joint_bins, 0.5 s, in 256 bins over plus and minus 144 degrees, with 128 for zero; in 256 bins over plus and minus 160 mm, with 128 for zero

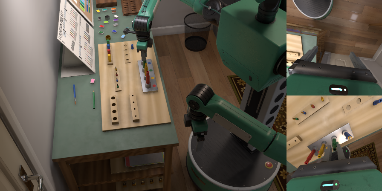R joints 41 90 -47 131 86 -87 -95, 381 -423 131, -2 -1 -100, -69 -72 2, 18. L joints 90 43 -77 111 -86 102 -137, 531 178 244, 0 0 -100, 42 91 0, 110. Torso joints 592. Base. Camera 1037 690 1230, -34 -59 -73, -85 53 -4

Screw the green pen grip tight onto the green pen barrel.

128 128 128 128 128 128 119 1 128 128 128 128 128 128 128 255 128 128 128 128
